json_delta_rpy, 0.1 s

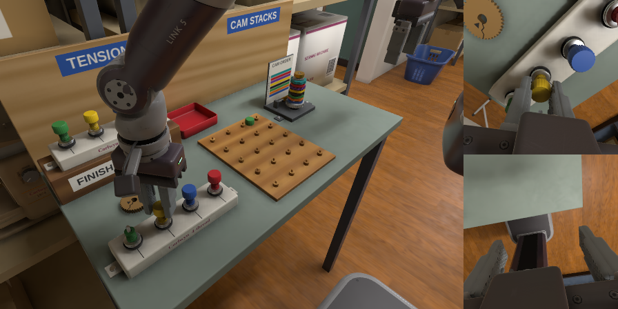R 331 -159 212, 0 0 -100, 0 -100 0, 94. L 411 502 81, -1 0 -100, -81 -58 1, 25. Base. Camera 87 637 454, 58 -53 -62, -67 -74 1

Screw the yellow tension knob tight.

{"left": {"position": {"x": 0.5, "y": 0.2, "z": 0.0}, "rotation": {"roll": -0.2, "pitch": 0.2, "yaw": -3.4}, "grip": 0.16}}
